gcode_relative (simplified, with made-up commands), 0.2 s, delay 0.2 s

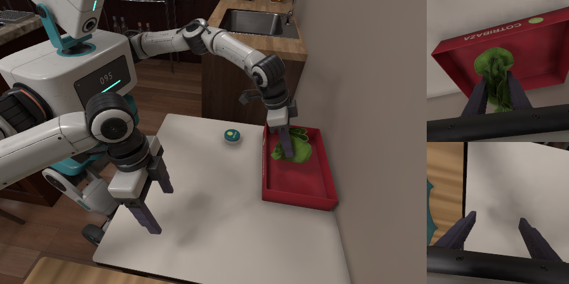R 478 -241 127, 17 5 -98, -28 96 0, 90. L 715 95 112, 43 6 -90, -14 99 0, 35. Base. Camera 673 -439 595, -26 67 -70, 92 40 4

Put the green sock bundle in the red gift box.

T2 G91 G1 X2.4 Y0.3 Z-26.9 A0.0 B-0.4 C0.7 S34.7
